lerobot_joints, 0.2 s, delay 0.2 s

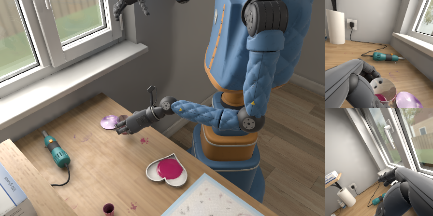R joints 44 38 -38 128 -129 55 -91, 462 -31 1206, -1 90 -43, 100 2 1, 96, tips 17 -13 122, 29 106 124, 6 107 125, -18 107 121. L joints 0 23 -24 99 -18 -41 107, 508 216 843, 53 -50 -68, -68 -73 0, 47, tips 17 -9 124, 26 -74 125, 6 -73 125, -13 -42 57. Torso joints 460. Camera 364 1077 1700, -1 -74 -67, -100 2 -1
{"right_j1.pos": 44.0, "right_j2.pos": 38.4, "right_j3.pos": -38.3, "right_j4.pos": 127.9, "right_j5.pos": -129.4, "right_j6.pos": 54.6, "right_j7.pos": -91.3, "right_grip.pos": 100, "right_thumb_x.pos": 16.8, "right_thumb_y.pos": -12.7, "right_thumb_z.pos": 121.9, "right_index_x.pos": 29.1, "right_index_y.pos": 105.9, "right_index_z.pos": 123.5, "right_middle_x.pos": 5.6, "right_middle_y.pos": 107.0, "right_middle_z.pos": 124.6, "right_ring_x.pos": -18.0, "right_ring_y.pos": 106.8, "right_ring_z.pos": 121.1, "left_j1.pos": 0.3, "left_j2.pos": 22.7, "left_j3.pos": -24.1, "left_j4.pos": 99.4, "left_j5.pos": -18.1, "left_j6.pos": -40.8, "left_j7.pos": 107.4, "left_grip.pos": 49, "left_thumb_x.pos": 16.6, "left_thumb_y.pos": -9.5, "left_thumb_z.pos": 123.7, "left_index_x.pos": 26.0, "left_index_y.pos": -73.7, "left_index_z.pos": 125.0, "left_middle_x.pos": 5.6, "left_middle_y.pos": -72.7, "left_middle_z.pos": 124.7, "left_ring_x.pos": -13.5, "left_ring_y.pos": -42.0, "left_ring_z.pos": 56.8, "t1.pos": 459.9}

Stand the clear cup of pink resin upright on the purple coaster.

{"right_j1.pos": 43.9, "right_j2.pos": 38.5, "right_j3.pos": -38.3, "right_j4.pos": 127.9, "right_j5.pos": -129.4, "right_j6.pos": 54.6, "right_j7.pos": -91.3, "right_grip.pos": 100, "right_thumb_x.pos": 16.8, "right_thumb_y.pos": -12.7, "right_thumb_z.pos": 121.9, "right_index_x.pos": 29.1, "right_index_y.pos": 105.9, "right_index_z.pos": 123.5, "right_middle_x.pos": 5.6, "right_middle_y.pos": 107.0, "right_middle_z.pos": 124.6, "right_ring_x.pos": -18.0, "right_ring_y.pos": 106.8, "right_ring_z.pos": 121.1, "left_j1.pos": 12.5, "left_j2.pos": 15.9, "left_j3.pos": -30.3, "left_j4.pos": 85.7, "left_j5.pos": -17.8, "left_j6.pos": -38.7, "left_j7.pos": 105.5, "left_grip.pos": 34, "left_thumb_x.pos": 17.8, "left_thumb_y.pos": -24.4, "left_thumb_z.pos": 122.7, "left_index_x.pos": 25.1, "left_index_y.pos": -65.6, "left_index_z.pos": 123.7, "left_middle_x.pos": 5.6, "left_middle_y.pos": -66.2, "left_middle_z.pos": 122.5, "left_ring_x.pos": -13.2, "left_ring_y.pos": -41.3, "left_ring_z.pos": 57.2, "t1.pos": 460.1}
